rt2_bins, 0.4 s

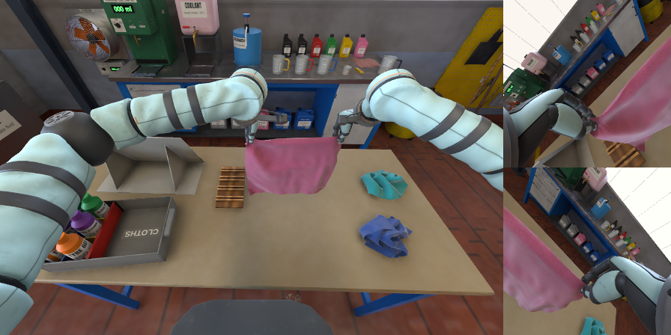R 524 -250 1162, -1 0 -100, 100 0 -1, 0, tips 11 42 101, 19 45 105, 2 40 102. L 525 2 1163, -1 0 -100, -100 0 1, 0, tips 13 -34 104, 18 -45 105, 3 -40 104. Base. Head 0 45. Camera 87 -1 1505, 69 0 -72, 0 -100 0

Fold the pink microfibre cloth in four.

0 158 115 131 128 128 128 255 128 128 128 128 128 128 128 128 128 158 116 130 129 128 126 255 128 128 128 128 128 128 128 128 128 128 128 128 128 128
